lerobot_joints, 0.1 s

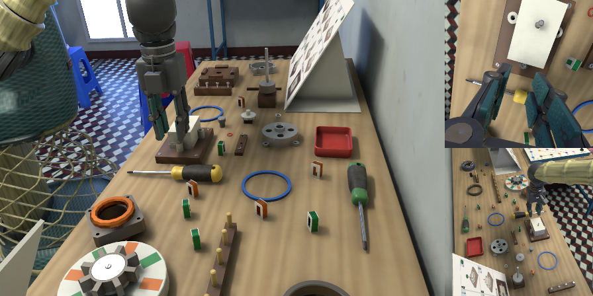R joints 133 -2 -64 106 49 -62 27, 539 -666 89, 1 0 -100, 94 -35 1, 32. Torso joints 412. Camera 562 -1341 423, 10 86 -51, 98 -16 -8
{"j1.pos": 133.3, "j2.pos": -2.0, "j3.pos": -64.5, "j4.pos": 106.2, "j5.pos": 49.5, "j6.pos": -61.7, "j7.pos": 27.2, "grip.pos": 29, "t1.pos": 412.4}

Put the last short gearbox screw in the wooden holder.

{"j1.pos": 133.2, "j2.pos": -1.9, "j3.pos": -64.1, "j4.pos": 106.3, "j5.pos": 49.6, "j6.pos": -61.3, "j7.pos": 26.7, "grip.pos": 15, "t1.pos": 412.3}
